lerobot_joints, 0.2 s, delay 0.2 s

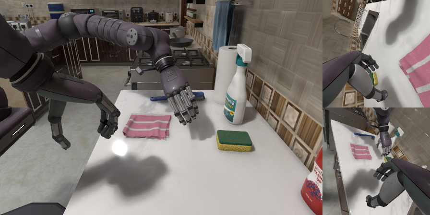R joints 45 14 62 120 -30 28 -8, 549 -149 1061, 0 0 -100, 77 64 0, 60, tips 15 5 139, 21 80 141, 4 79 140, -13 80 136, -27 83 121. L joints 23 60 60 77 -53 43 -61, 779 70 989, 44 2 -90, -5 100 0, 70, tips 15 0 140, 21 -85 141, 4 -84 141, -12 -83 137, -27 -87 122. Torso joints 538. Camera 713 -488 1306, -1 88 -47, 100 0 -1
{"right_j1.pos": 44.7, "right_j2.pos": 13.5, "right_j3.pos": 62.3, "right_j4.pos": 120.2, "right_j5.pos": -29.6, "right_j6.pos": 27.7, "right_j7.pos": -7.9, "right_grip.pos": 52, "right_thumb_x.pos": 15.2, "right_thumb_y.pos": 4.7, "right_thumb_z.pos": 139.2, "right_index_x.pos": 20.9, "right_index_y.pos": 79.5, "right_index_z.pos": 140.8, "right_middle_x.pos": 3.9, "right_middle_y.pos": 79.3, "right_middle_z.pos": 140.3, "right_ring_x.pos": -12.7, "right_ring_y.pos": 79.8, "right_ring_z.pos": 136.2, "right_little_x.pos": -27.4, "right_little_y.pos": 83.0, "right_little_z.pos": 121.1, "left_j1.pos": 23.3, "left_j2.pos": 60.1, "left_j3.pos": 60.2, "left_j4.pos": 76.9, "left_j5.pos": -52.9, "left_j6.pos": 43.2, "left_j7.pos": -60.5, "left_grip.pos": 61, "left_thumb_x.pos": 15.0, "left_thumb_y.pos": 0.5, "left_thumb_z.pos": 140.1, "left_index_x.pos": 21.4, "left_index_y.pos": -84.7, "left_index_z.pos": 141.4, "left_middle_x.pos": 3.8, "left_middle_y.pos": -84.2, "left_middle_z.pos": 140.8, "left_ring_x.pos": -12.5, "left_ring_y.pos": -82.7, "left_ring_z.pos": 136.8, "left_little_x.pos": -27.5, "left_little_y.pos": -87.0, "left_little_z.pos": 121.7, "t1.pos": 537.7}

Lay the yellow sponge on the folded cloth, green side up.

{"right_j1.pos": 44.8, "right_j2.pos": 13.5, "right_j3.pos": 62.3, "right_j4.pos": 120.1, "right_j5.pos": -29.6, "right_j6.pos": 27.7, "right_j7.pos": -8.0, "right_grip.pos": 52, "right_thumb_x.pos": 15.2, "right_thumb_y.pos": 4.6, "right_thumb_z.pos": 139.2, "right_index_x.pos": 20.9, "right_index_y.pos": 79.6, "right_index_z.pos": 140.7, "right_middle_x.pos": 3.9, "right_middle_y.pos": 79.7, "right_middle_z.pos": 140.3, "right_ring_x.pos": -12.7, "right_ring_y.pos": 79.9, "right_ring_z.pos": 136.3, "right_little_x.pos": -27.3, "right_little_y.pos": 83.1, "right_little_z.pos": 121.1, "left_j1.pos": 15.9, "left_j2.pos": 61.9, "left_j3.pos": 48.7, "left_j4.pos": 75.4, "left_j5.pos": -69.1, "left_j6.pos": 20.7, "left_j7.pos": -53.8, "left_grip.pos": 77, "left_thumb_x.pos": 15.1, "left_thumb_y.pos": 9.4, "left_thumb_z.pos": 139.1, "left_index_x.pos": 21.4, "left_index_y.pos": -93.0, "left_index_z.pos": 140.2, "left_middle_x.pos": 3.9, "left_middle_y.pos": -92.8, "left_middle_z.pos": 140.4, "left_ring_x.pos": -12.5, "left_ring_y.pos": -93.5, "left_ring_z.pos": 136.2, "left_little_x.pos": -27.5, "left_little_y.pos": -96.0, "left_little_z.pos": 120.7, "t1.pos": 537.5}
